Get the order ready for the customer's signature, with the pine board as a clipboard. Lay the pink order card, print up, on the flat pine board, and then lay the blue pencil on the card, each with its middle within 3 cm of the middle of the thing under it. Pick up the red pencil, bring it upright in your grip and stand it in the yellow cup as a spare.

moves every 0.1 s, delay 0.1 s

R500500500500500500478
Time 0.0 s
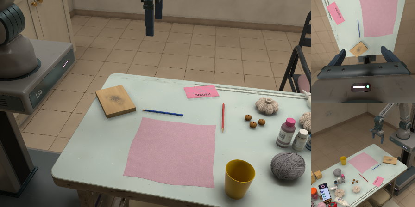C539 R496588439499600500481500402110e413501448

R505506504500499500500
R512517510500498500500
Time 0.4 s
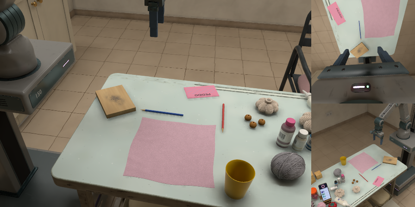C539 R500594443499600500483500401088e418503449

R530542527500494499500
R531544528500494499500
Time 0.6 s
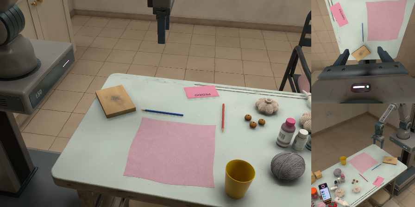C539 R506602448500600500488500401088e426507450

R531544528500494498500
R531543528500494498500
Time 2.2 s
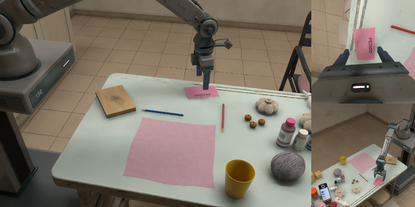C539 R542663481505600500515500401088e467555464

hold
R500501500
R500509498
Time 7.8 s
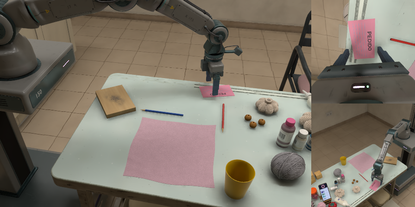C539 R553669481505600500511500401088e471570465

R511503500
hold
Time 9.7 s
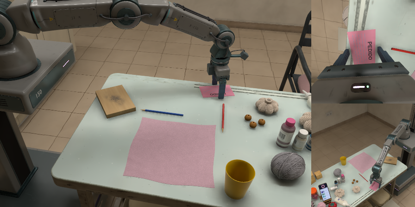C539 R558673481505600499510499401088e473585467

hold
hold
R500501500
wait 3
R500501500500500500493
hold
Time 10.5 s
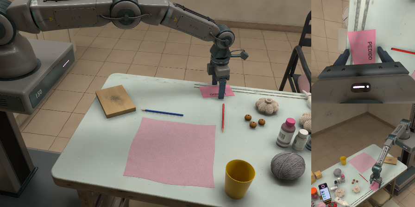C539 R558673481505600499510499401087e473585467

hold
hold
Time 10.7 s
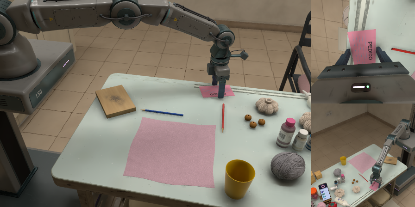C539 R558674481505600500510499401081e473585467

R500500499500500500494
hold
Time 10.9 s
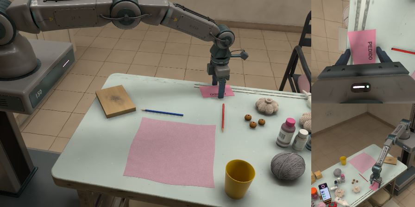C539 R558674481505600500510499401075e473585467

hold
R500498500
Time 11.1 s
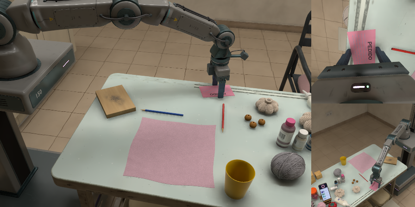C539 R558674481505600500511499401076e473585467

R500496500
R500490500
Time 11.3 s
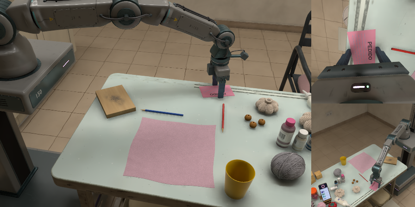C539 R558673481505600500510499401076e473585467

R500486500
R500489500
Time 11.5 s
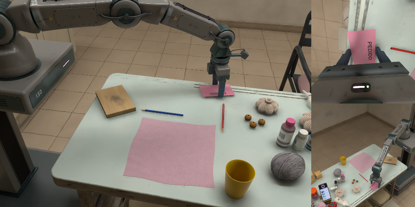C539 R558672481505600500510499401076e473583467

hold
R500500500
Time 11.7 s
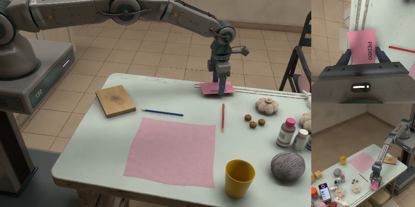C539 R558669481506600500510499401076e473581467

hold
hold
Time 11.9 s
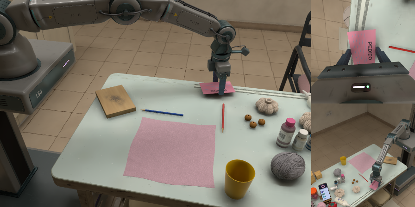C539 R558669481505600500510499401076e473581467

R493489499
R485480498
R470479494
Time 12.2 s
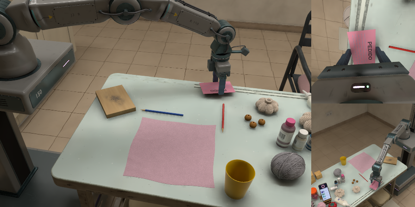C539 R557667481505600500510499401076e472573466

R456490492
R447496490
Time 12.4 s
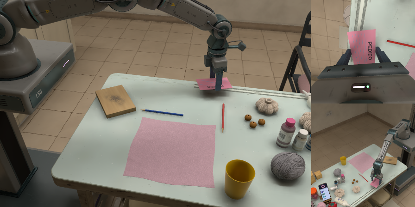C539 R552664480506600500511499401076e471567465

R442498490
R441499489
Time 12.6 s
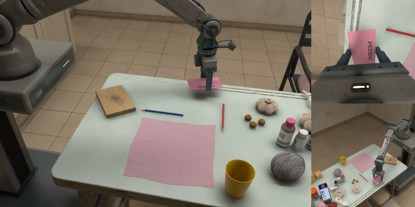C539 R542663478506600500510499401076e467555463

R441500489
R441500489
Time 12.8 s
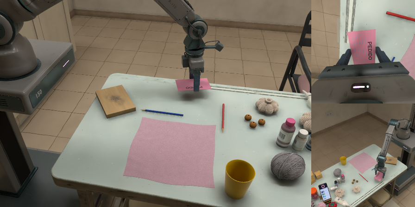C539 R530662476506600500510499401076e462545462

R441501489
R441500489
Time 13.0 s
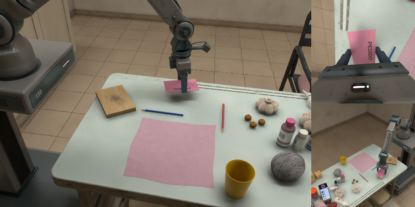C539 R519662473506600500510499401076e458537461

R441500489
R442500489
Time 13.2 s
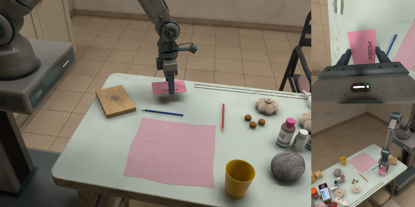C539 R507662471506600500510499401076e454531461

R442500489
R442500490
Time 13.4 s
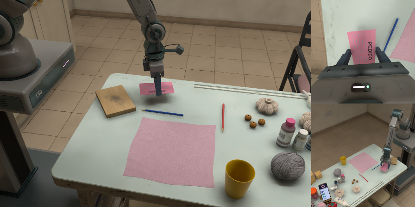C539 R492662468506600500510499401076e448524460

R442500490
R443501489
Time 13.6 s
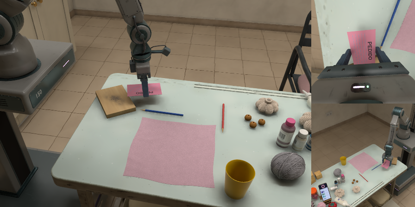C539 R483662466506600500510499401076e446522460

R445502489501499500500
R456507492
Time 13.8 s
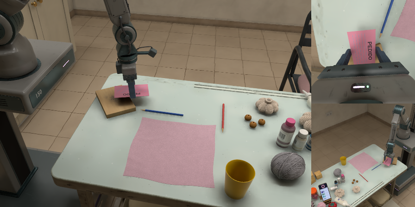C539 R472662464506600500510499401076e442519460

R471512495500500501500
R486512498
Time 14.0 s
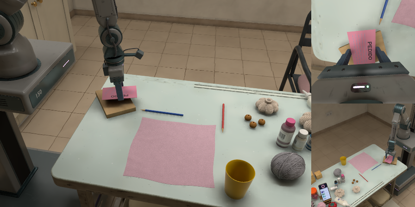C539 R462663462506600501511500401076e441518459

R495506499
R499501499
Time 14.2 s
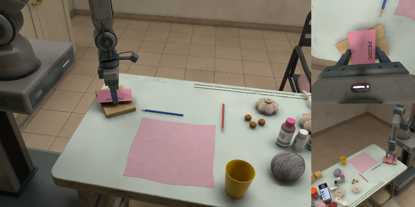C539 R458666462505600500511500401076e443520461

hold
hold
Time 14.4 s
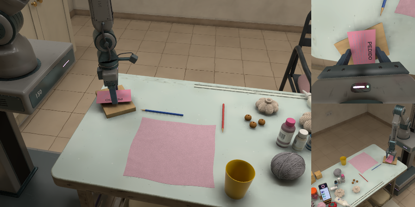C539 R458666461505600500511500401076e443520461

hold
R500501499
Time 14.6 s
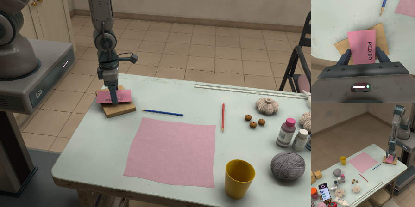C539 R458666462505600500511500401076e443520461

R500503499
R500504500
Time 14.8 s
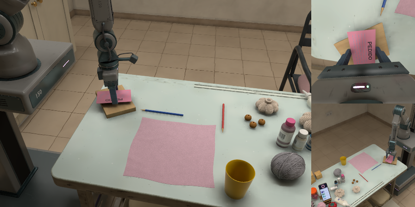C539 R458666461505600500511500401076e443520461

R500504500
R500505500
